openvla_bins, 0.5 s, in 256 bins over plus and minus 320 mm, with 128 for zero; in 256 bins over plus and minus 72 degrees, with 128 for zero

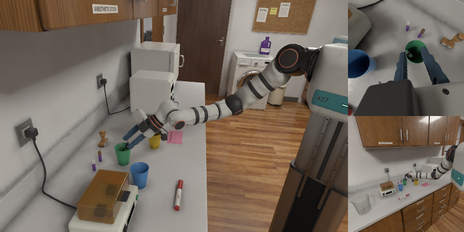R -173 115 890, -74 66 13, -50 -67 55, 34. Camera 600, 5 -90 -43

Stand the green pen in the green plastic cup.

131 129 125 128 128 128 114
